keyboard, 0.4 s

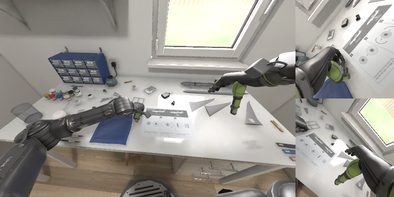R 276 252 269, 0 100 0, -15 0 99, 96, tips 15 -12 123, 21 106 124, 4 106 125, -13 107 122, -28 104 102. L -49 489 365, 0 100 1, -37 0 -93, 11, tips 17 -28 107, 18 -64 108, 7 -43 69, -10 -41 62, -21 -40 56. Base. Camera 501, 0 68 74, 100 0 0

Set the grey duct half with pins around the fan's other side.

L> a26 r57 w5 q12 x2
